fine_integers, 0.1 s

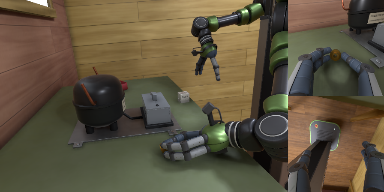R 160 -156 911, 0 0 -100, 26 -97 0, 126, tips 0 -75 146, 12 74 147, -12 74 147. L 474 344 871, 95 -20 -22, -25 -95 -19, 25, tips 0 21 145, 12 -20 146, -12 -21 147. Base. Camera 564 766 1154, -8 -94 -32, -99 11 -8
15993,-15579,91098,31141,4066,20,12610,0,-7484,14559,1151,7363,14674,-1151,7363,14674,47447,34423,87124,23977,-4974,19549,2452,0,2120,14518,1151,-1975,14636,-1151,-2108,14667,0,0,0

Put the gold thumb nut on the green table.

15998,-15559,91100,31150,4067,30,12610,0,-7484,14560,1152,7361,14675,-1152,7361,14675,47445,34428,87132,23977,-4972,19548,5140,0,3627,14517,1151,-3581,14635,-1152,-3610,14664,11,-12,-3
